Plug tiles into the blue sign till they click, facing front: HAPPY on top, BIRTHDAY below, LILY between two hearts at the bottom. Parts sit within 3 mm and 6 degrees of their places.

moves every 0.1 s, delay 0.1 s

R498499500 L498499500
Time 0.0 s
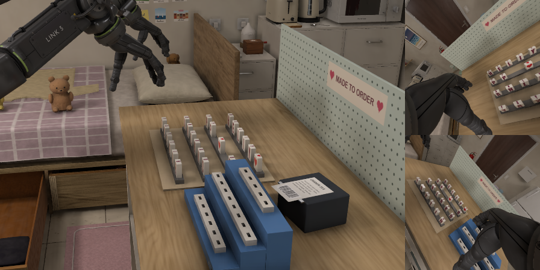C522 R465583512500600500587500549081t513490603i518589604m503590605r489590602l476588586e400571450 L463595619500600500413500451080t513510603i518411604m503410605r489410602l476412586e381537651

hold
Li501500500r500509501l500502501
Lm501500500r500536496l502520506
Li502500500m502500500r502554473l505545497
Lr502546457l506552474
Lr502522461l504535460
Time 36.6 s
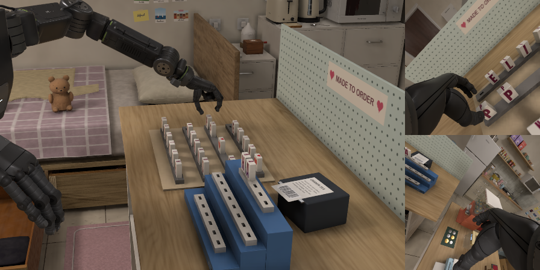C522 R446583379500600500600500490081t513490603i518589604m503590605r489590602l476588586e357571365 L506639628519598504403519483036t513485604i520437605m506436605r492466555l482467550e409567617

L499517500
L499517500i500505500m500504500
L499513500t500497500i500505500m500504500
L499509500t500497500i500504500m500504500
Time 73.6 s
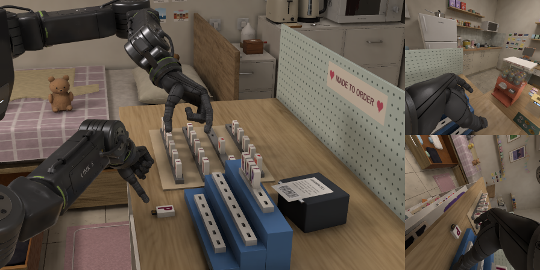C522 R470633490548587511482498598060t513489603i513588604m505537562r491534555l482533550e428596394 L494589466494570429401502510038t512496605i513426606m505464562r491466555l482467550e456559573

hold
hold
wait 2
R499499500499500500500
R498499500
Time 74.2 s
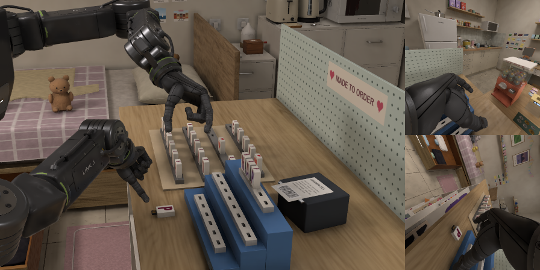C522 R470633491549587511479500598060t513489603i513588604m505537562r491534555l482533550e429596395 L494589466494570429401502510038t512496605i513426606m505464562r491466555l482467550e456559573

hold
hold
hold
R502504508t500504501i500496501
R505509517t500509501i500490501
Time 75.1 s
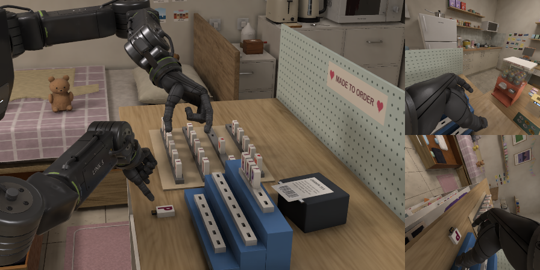C522 R472638498549587510479501598042t513501605i513575606m505537562r491534555l482533550e433599402 L495589466494570429401502510038t512496605i513426606m505464562r491466555l482467550e456559573

R504522515t501524497i501477497m500500498r500500499l500500498
R501519508t500504500i500496500m500499500r500500501l501500500
R500512503t501521496i502480496m500500499r500500499l500500499
Rt499492501i499508501m500500501r500500501l500500501
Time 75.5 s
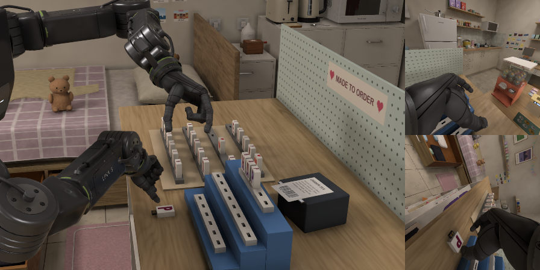C522 R474645505549586511479500598017t513519604i513559604m505537561r491534555l482533549e434603409 L494589466494570429401502510038t512496605i513426606m505464562r491466555l482467550e456559573

hold
R499500500
Rt500495500
hold
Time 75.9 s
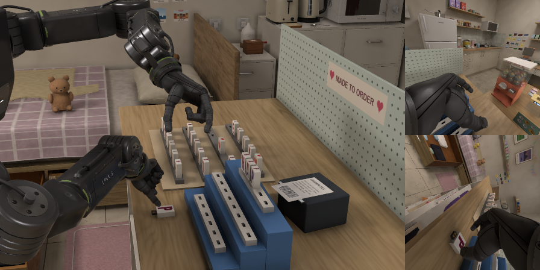C522 R475647505549586511479500598026t512513605i513566605m505537562r491534556l482533550e434604409 L494589466494570429401502510038t512496605i513426606m505464562r491466555l482467550e456559573

R500503500i500501500
R501509500
R502515500500499500500
R503517500
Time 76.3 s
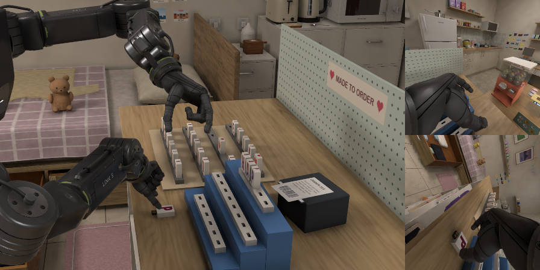C522 R475649505549586511479500598028t513511604i512567605m505537562r491534556l482533550e433604409 L494589466494570429401502510038t512496605i513426606m505464562r491466555l482467550e456559573

R504517500499499500500
R504516501
R504512501
hold
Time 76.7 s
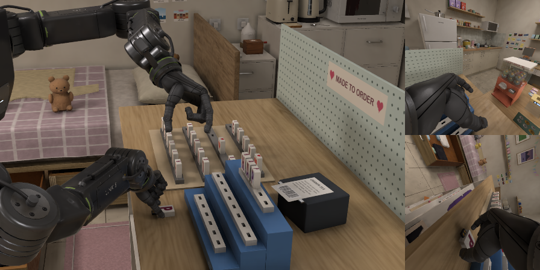C522 R477655505549587511478500597028t513511604i513568605m505537562r491534556l482533550e433606411 L494589466494570429401502510038t512496605i513426606m505464562r491466555l482467550e456559573

hold
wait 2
Rt500505500i500495500
hold
Rt500505500i500495500
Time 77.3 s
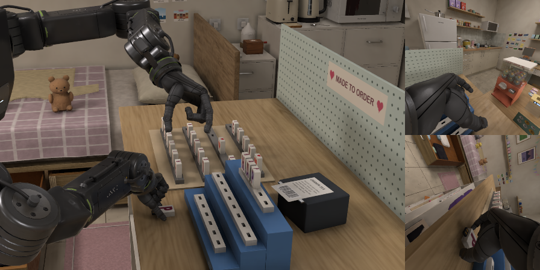C522 R477656505549587511478501597027t513512604i513567605m505537562r491534556l482533550e433606412 L494589466494570429401502510038t512496605i513426606m505464562r491466555l482467550e456559573

Rt500504500i500495500
Rt500504500i500495500
Ri500495500
Rt500504500i500494500
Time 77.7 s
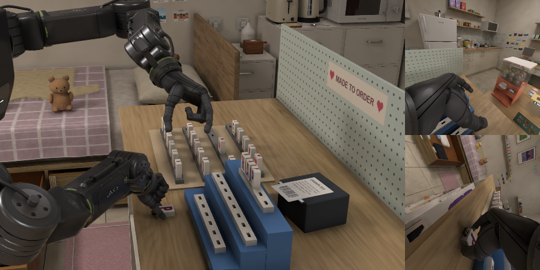C522 R477656505549587511478501597019t513518604i513561605m505537562r491534556l482533550e433606412 L494589466494570429401502510038t512496605i513426606m505464562r491466555l482467550e456559573

Rt500499500i500498500
Rt500504499i500495499m500500499r500500499l501500499
Rt500509498i501491497m500500497r500500497l501500498
Rt501510498
Rt501510498i501491498m500500497l501500498
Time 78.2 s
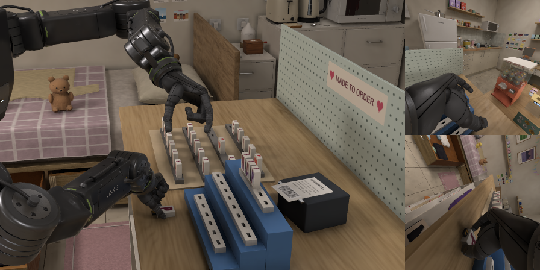C522 R477656505549587511478501597016t513519604i513557605m505537561r491534555l482533550e433606412 L494589466494570429401502510038t512496605i513426606m505464562r491466555l482467550e456559573

Rm500500497r500500498l501500498
Rr500500498
Rm500500497r500500498l500500498
hold
